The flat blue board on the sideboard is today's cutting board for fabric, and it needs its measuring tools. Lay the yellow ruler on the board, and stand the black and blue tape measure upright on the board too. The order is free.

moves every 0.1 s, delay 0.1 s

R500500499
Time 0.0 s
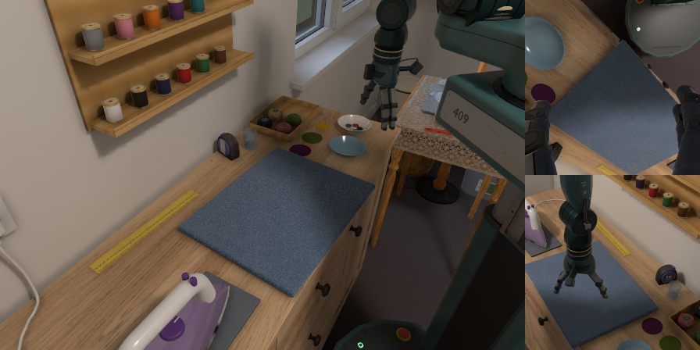C538 R567608449500600500524500403106t500437622i510562623m490562623e569494440

hold
hold
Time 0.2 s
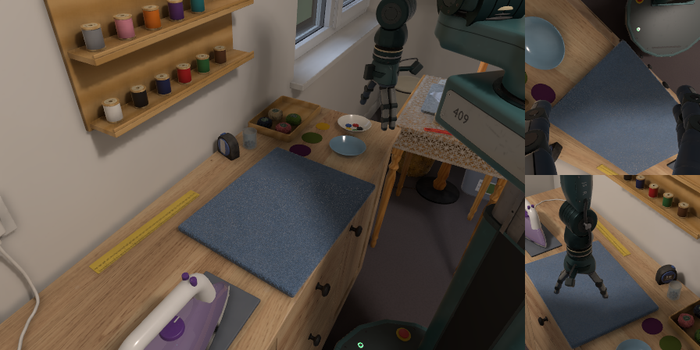C538 R567608449500600500524500403106t500437622i510562623m490562623e569494440

hold
Re501500500
hold
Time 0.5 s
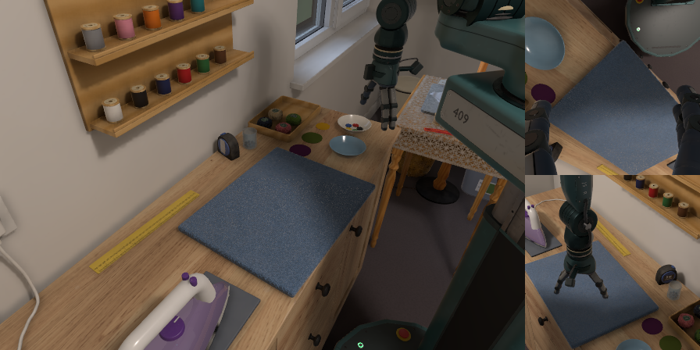C538 R567608449500600500524500403106t500437622i510562623m490562623e569494440

hold
hold
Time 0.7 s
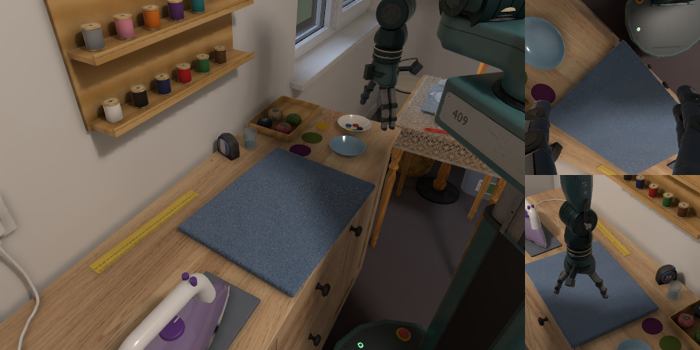C538 R567608449500600500524500403106t500437622i510562623m490562623e569494440

hold
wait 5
R489503502501504502500t500506500i500494500m500494500
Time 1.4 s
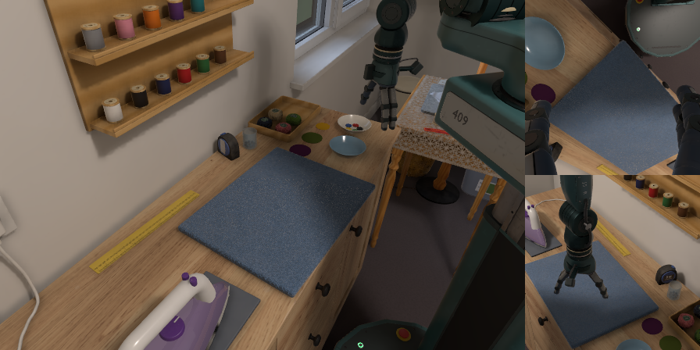C538 R567608449500600500524500403106t500437622i510562623m490562623e569494440

R477506505502508504500t500512500i500488500m500488500e486508498
R467509508503511506500t500511500i500489500m500489500
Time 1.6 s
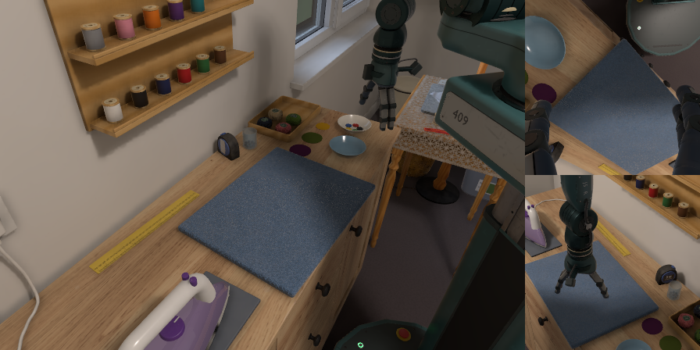C538 R564609450498600501520501402104t500440623i510559624m490559624e567496440

R457512510504515508500t500510499i500490499m500490499
R455512511505516508500t500507499i500490499m500490499
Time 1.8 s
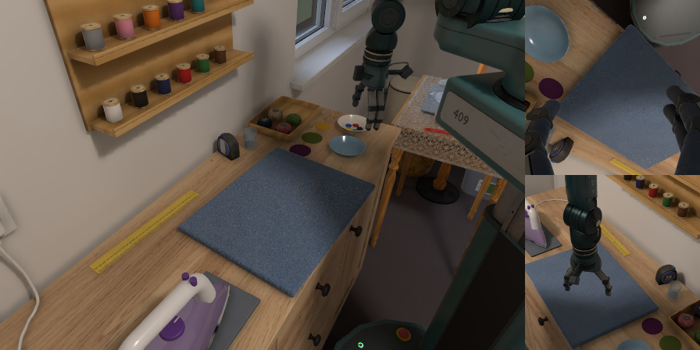C538 R559610451495600503514503401090t500447623i510552624m490552624e564497440

R457512512505516508500t500506500i500489500m500489500
R457512512505516508500t500505500i500488500m500488500
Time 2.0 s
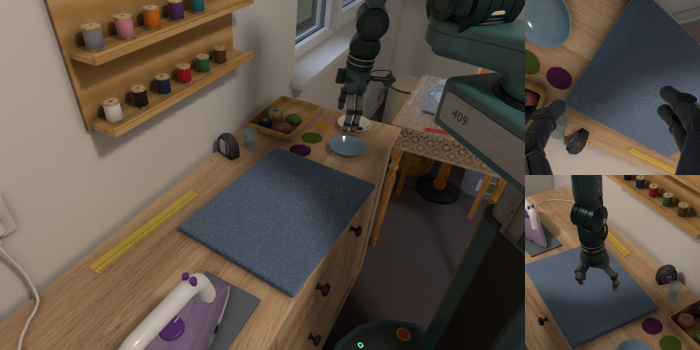C538 R546614454488599508499508400077t500453622i510545623m490545623e555503438

R457511513505516508500t500506500i500488500m500488500
R457511513505515509500t500507500i500495500m500495500
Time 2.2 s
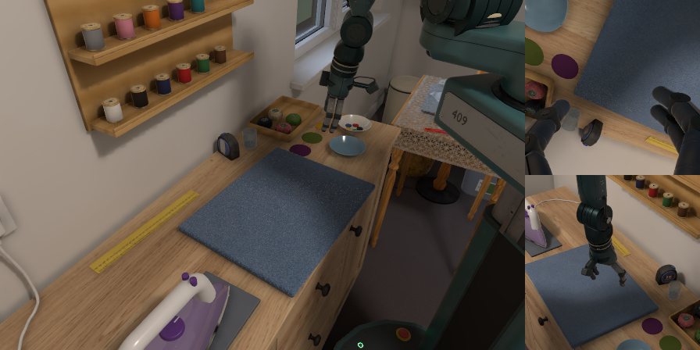C538 R539616457484598512489510401070t500455622i510540623m490540623e552505437

R457512512505515509500t500508500i500495500m500495500
R457512512505516508500t500509500
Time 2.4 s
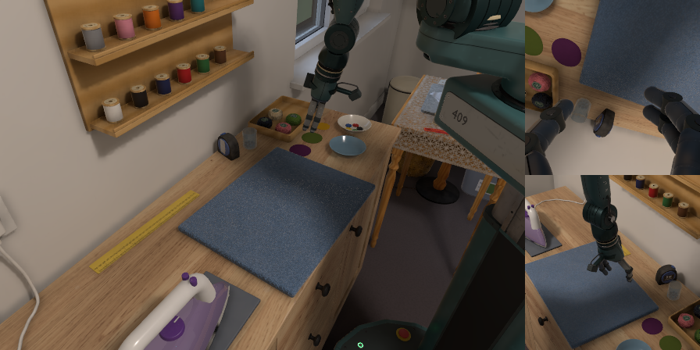C538 R529619460480596517477512404061t500458622i510534623m490534623e547509435

R456511512505516508500t500501500i500496500m500496500
R456512512505515508500t500510499i500489499m500489499
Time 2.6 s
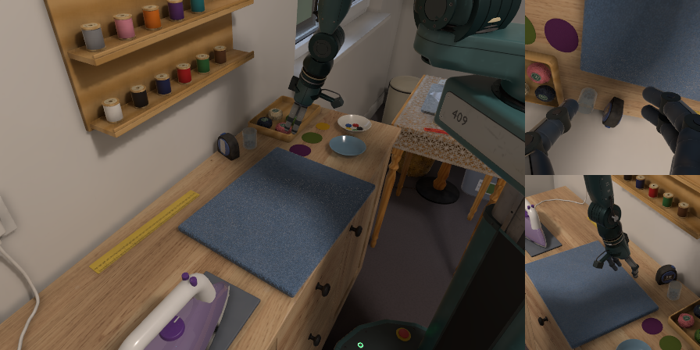C538 R516623463476594524461514409052t500465622i510532623m490532623e538517431

R457512512505515509500t500502500i500498500m500498500
R457512513505516509500t500513498i500493499m500493499
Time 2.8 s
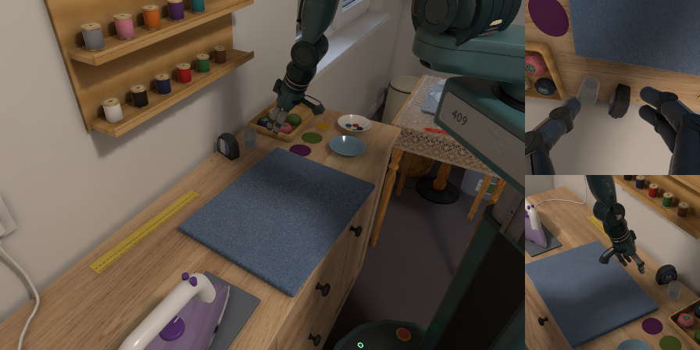C538 R509625465474592529453514413049t500465622i510529623m490529623e536520429

R457512513505516508500t500499500i500505500m500505500
R458512512504514508500
